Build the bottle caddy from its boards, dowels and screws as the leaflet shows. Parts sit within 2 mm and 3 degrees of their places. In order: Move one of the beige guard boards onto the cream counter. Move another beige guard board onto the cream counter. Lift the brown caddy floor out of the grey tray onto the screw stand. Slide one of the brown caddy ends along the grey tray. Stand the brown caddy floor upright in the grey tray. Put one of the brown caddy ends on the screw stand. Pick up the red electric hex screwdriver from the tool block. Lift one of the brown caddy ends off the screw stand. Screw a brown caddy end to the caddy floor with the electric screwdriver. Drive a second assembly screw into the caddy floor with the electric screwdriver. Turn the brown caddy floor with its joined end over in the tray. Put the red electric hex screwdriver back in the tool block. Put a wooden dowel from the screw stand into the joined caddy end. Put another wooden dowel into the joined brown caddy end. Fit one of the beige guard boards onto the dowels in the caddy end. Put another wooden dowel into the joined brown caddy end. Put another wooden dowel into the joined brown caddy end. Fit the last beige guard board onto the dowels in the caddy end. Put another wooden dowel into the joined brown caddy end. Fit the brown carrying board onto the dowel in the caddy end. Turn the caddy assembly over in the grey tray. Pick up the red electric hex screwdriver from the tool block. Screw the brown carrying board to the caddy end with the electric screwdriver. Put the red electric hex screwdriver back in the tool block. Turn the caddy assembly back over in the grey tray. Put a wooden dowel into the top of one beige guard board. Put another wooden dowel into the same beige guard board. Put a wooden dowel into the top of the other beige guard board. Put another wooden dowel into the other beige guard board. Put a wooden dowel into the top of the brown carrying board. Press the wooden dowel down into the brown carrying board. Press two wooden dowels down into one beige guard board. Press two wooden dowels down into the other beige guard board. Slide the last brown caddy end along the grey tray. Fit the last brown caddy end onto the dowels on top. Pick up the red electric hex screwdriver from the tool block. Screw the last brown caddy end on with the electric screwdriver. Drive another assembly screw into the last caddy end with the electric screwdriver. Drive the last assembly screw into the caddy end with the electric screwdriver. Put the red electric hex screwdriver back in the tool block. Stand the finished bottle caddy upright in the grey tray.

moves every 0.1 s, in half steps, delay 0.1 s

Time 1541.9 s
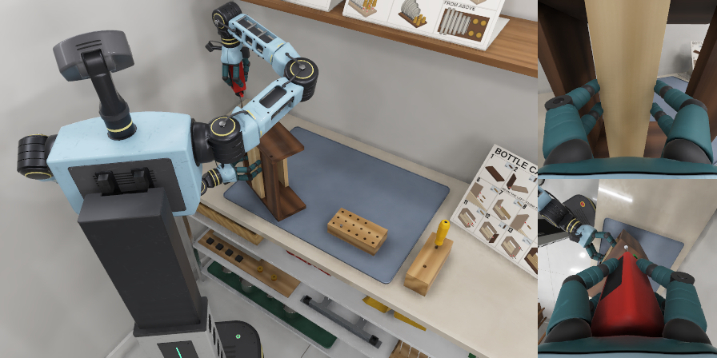C545 R462708573501600501538499593020t520483629i519519630m481516629r481484629e511676519 L468776551586500551551500414062t518538630i519460631m481460631r481539631e355743500

R506496502500580500500
R508498502500586500500e500490498
R510498504500594498500
R512498504500600498500
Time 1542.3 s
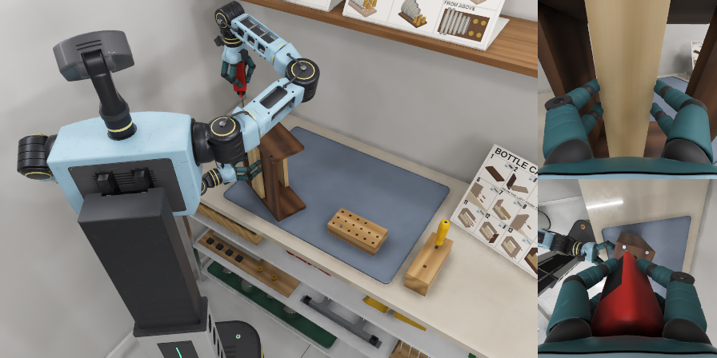C545 R464708574501600501574499567020t520483629i519519630m481516629r481484629e511676519 L468776551586500551551500414062t518538630i519460631m481460631r481539631e355743500

R512498506500606500500
R514498508502608500500
R514498508502612500500
R516498508500614498500
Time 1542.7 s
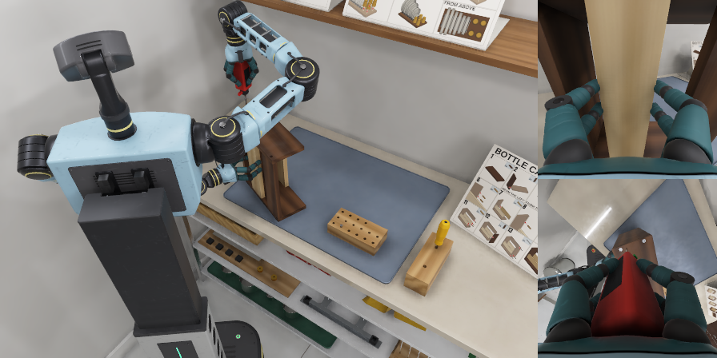C545 R467708576501600500599499512020t520483629i519519630m481516629r481484629e512675518 L468776551586500551551500414062t518538630i519460631m481460631r481539631e355743500

R516498508500618498500
R516498508500618498500
R516498508500618500500
R516500508500618500500e502494496
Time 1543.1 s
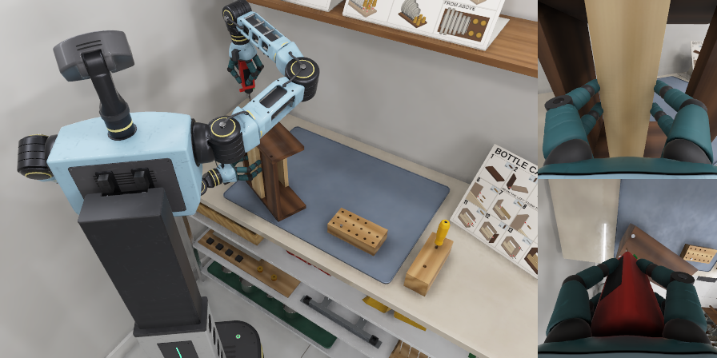C545 R470708578502600499584498446020t520483629i519519630m481516629r481484629e512675519 L468776551586500551551500414062t518538630i519460631m481460631r481539631e355743500

R516500508500616500500
R516498508500614498500
R514496508500610498500
R512498508500606498500
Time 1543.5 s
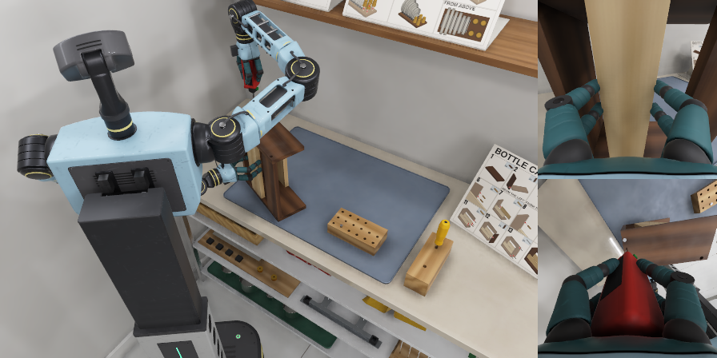C545 R473709579500600498530498405020t520483629i519519630m481516629r481484629e512675518 L468776551586500551551500414062t518538630i519460631m481460631r481539631e355743500

R510498506502600500500
R510498504502596500500
R510498504500588500500
R508498502500582500500
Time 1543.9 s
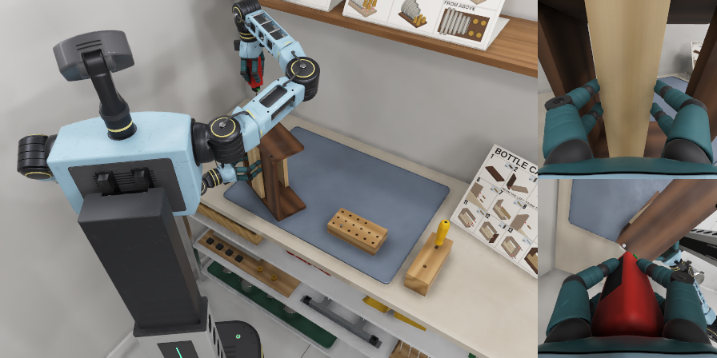C545 R475709581500600498470498405020t520483629i519519630m481516629r481484629e512675518 L468776551586500551551500414062t518538630i519460631m481460631r481539631e355743500

R504498502500572500500
R502496500500562498500
R500496498500540500500
R498496498500520500500
